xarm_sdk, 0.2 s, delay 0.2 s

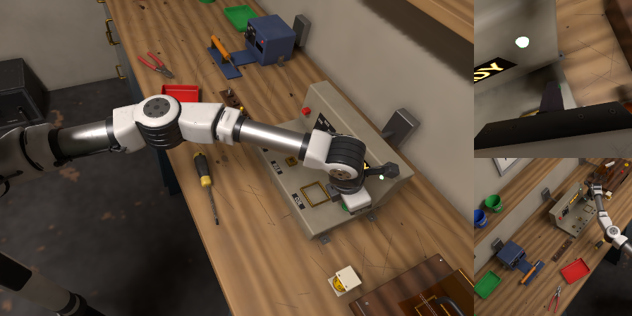R 533 -729 61, 24 -37 -90, -82 -57 2, 0. Camera 94 -543 677, 59 15 -80, 34 -94 8
arm.set_servo_cartesian([532.9, -729.2, 61.4, 178.9, -26.1, -54.5])
arm.set_gripper_position(0)

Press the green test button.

arm.set_servo_cartesian([533.1, -729.5, 57.0, 178.9, -26.1, -54.6])
